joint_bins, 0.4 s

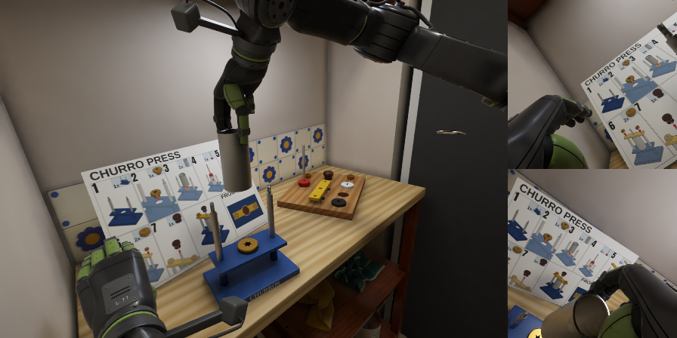R joints 118 -4 -89 78 80 -99 94, 476 99 324, 0 0 -100, 96 -27 0, 46, tips 16 15 124, 23 77 125, 6 75 125, -10 43 56, -22 42 51. L joints -1 14 23 120 53 -43 -30, 511 318 131, 76 -14 -64, -63 11 -77, 96, tips 15 12 123, 21 -106 124, 4 -106 125, -13 -107 122, -28 -104 102. Torso joints 397. Base. Camera 143 383 407, 68 -66 -32, -72 -69 -9

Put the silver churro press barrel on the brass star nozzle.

115 131 119 146 118 132 142 84 128 128 128 128 128 128 128 128 128 128 128 128 128 128 128 128 128 128 128 128 128 128 255 128 128 128 128 128 128 128 128 128 128 128 128 128 128 128 128 128 128 128
